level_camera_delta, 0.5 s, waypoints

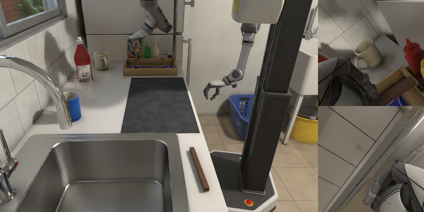R 347 738 1495, -26 97 5, -95 -26 17, 15, tips 16 35 135, 25 66 135, 7 66 135, -11 66 131. L -126 394 1338, 0 100 0, 100 0 2, 8, tips 16 -37 134, 26 -61 135, 6 -61 135, -11 -47 60. Base. Camera 1400, 0 47 88, 100 0 0

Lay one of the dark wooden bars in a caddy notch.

R500500500500500500501t500500500m500500500r500499500 L501506502501500500492t501474489i497513495m500511494r500501500 B500500500
